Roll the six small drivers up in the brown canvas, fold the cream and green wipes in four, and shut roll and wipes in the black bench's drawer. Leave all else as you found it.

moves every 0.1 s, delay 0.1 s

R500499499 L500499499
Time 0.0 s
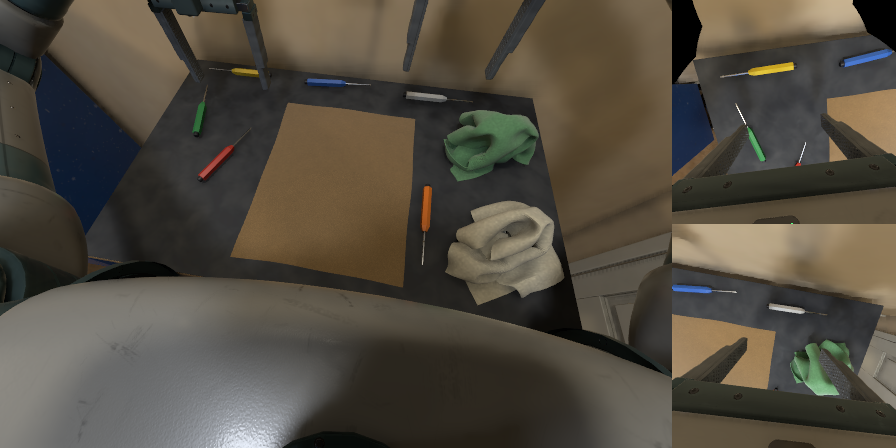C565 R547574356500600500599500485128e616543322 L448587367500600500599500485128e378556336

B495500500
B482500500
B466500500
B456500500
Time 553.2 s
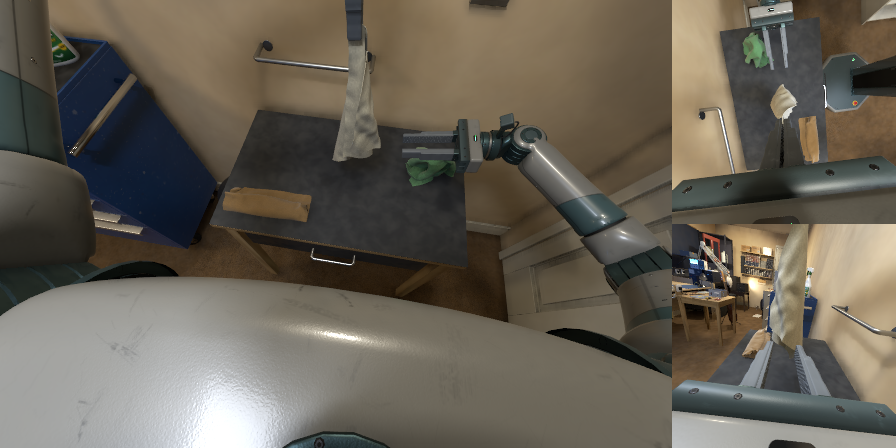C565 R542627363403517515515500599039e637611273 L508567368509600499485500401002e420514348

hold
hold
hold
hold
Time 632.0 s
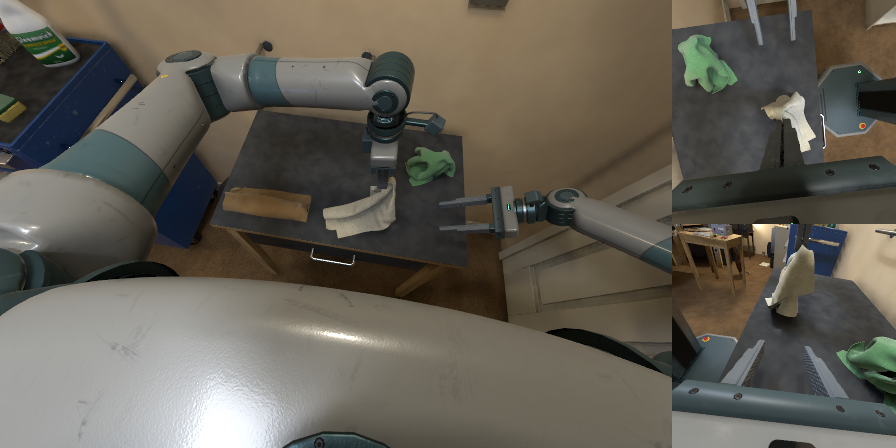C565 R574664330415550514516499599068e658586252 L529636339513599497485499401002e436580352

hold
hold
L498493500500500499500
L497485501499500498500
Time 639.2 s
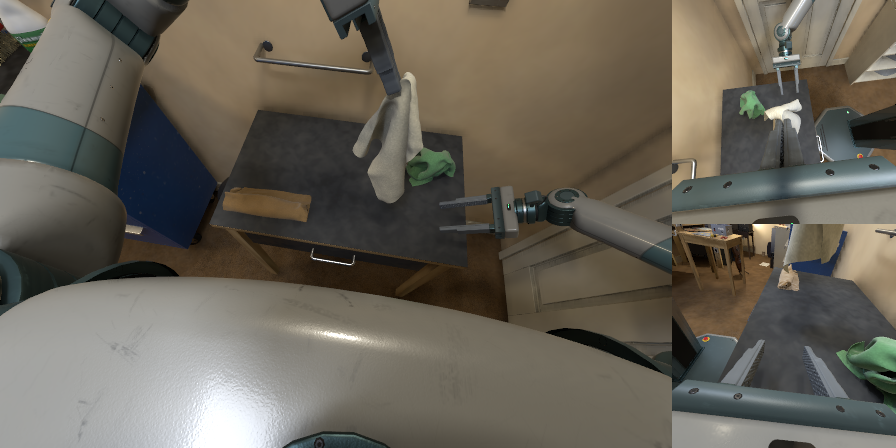C565 R574664330415550514516499599068e658586252 L524575346548587492485499401002e416555354

hold
hold
hold
hold
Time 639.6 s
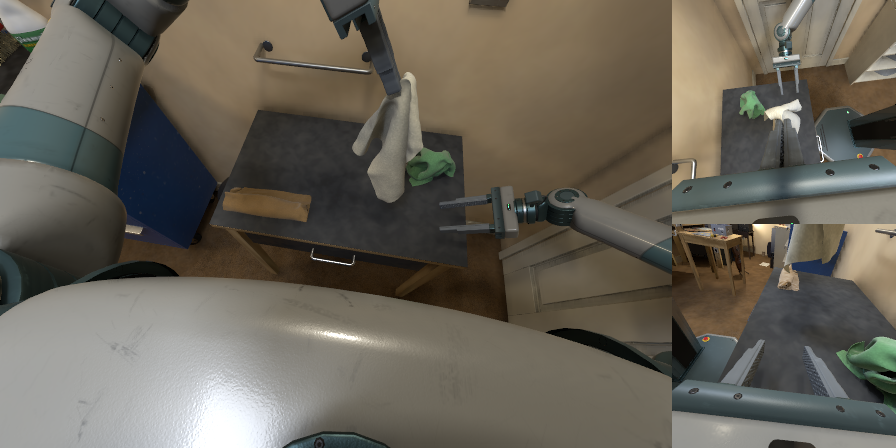C565 R574664330415550514516499599068e658586252 L524575346548587492485499401002e416555354

hold
hold
hold
hold
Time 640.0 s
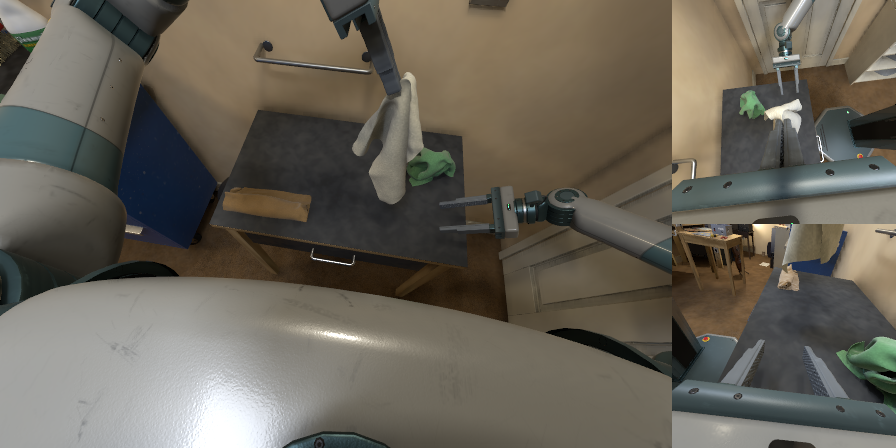C565 R574664330415550514516499599068e658586252 L524575346548587492485499401002e416555354

hold
hold
hold
R494495500500500502500
R488491501501500505500
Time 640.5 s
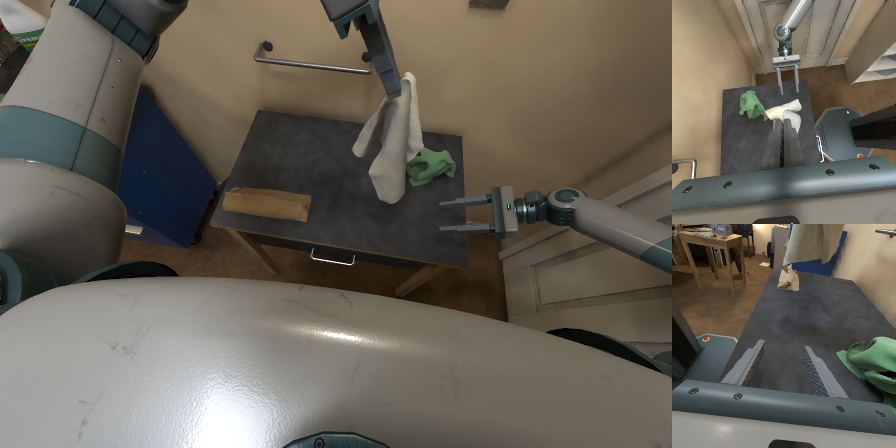C565 R574664330415550514516499599068e658586252 L524575346548587492485499401002e416555354

R480487502502500508500
R474484503502500511497
R471481504502500512500
R470480504502500513500
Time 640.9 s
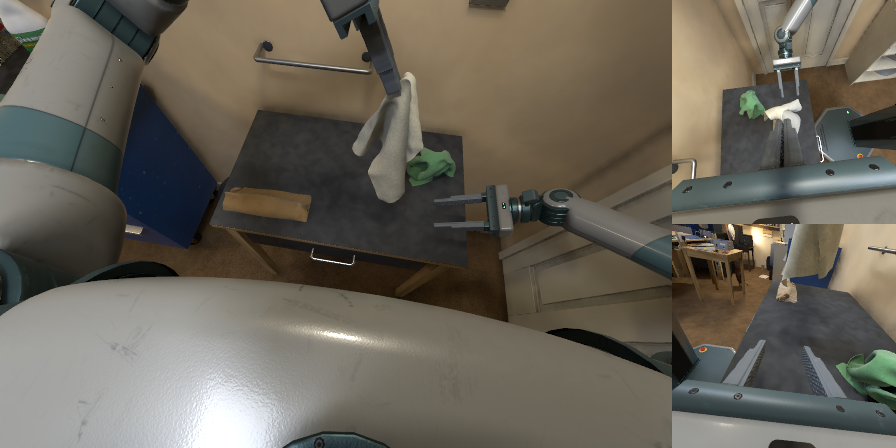C565 R566660331410540515516500599065e657590253 L524575346548587492485499401002e416555354

R470479504502500513500e489524502
R470480504502500513496e487528499
R470480503502500513500e485531498
R471480503503500513500e484531498
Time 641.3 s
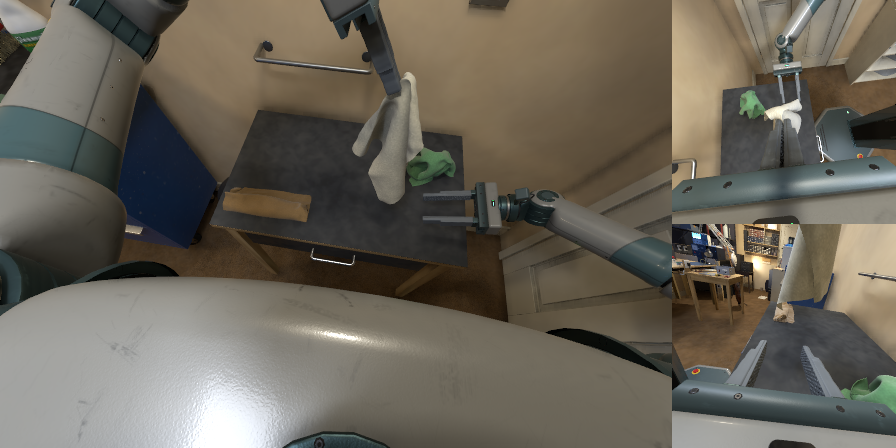C565 R557653332405526515516500599061e653598253 L524575346548587492485499401002e416555354

R475483503502500511500e485528498
R481487502502500508500e488522499
R489492501501500505500e492514500
hold
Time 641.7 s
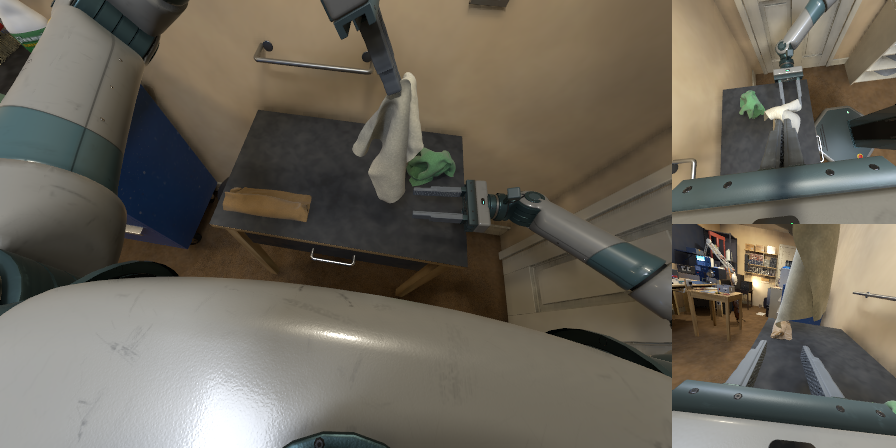C565 R550648333402515515515499599061e649605252 L524575346548587492485499401002e416555354

hold
hold
hold
L498499499502503499500
L497499499504507499500
